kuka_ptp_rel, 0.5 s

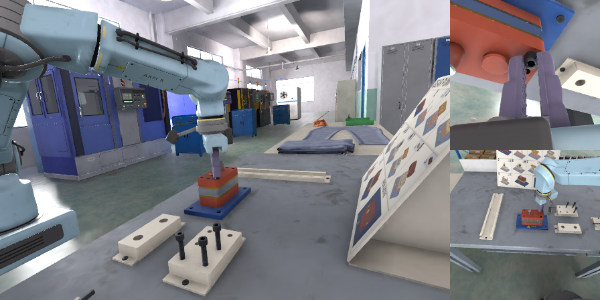R joints -76 -59 -110 89 -83 88 3, 283 -517 97, 0 0 -100, -81 -58 0, 11. Torso joints 500. Camera -171 -785 237, 87 46 -18, 45 -89 -8

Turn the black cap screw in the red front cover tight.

PTP_REL {A1 -1.01, A2 1.41, A3 -2.92, A4 -1.04, A5 3.17, A6 -2.16, A7 53.57}
GRIP(0.0)
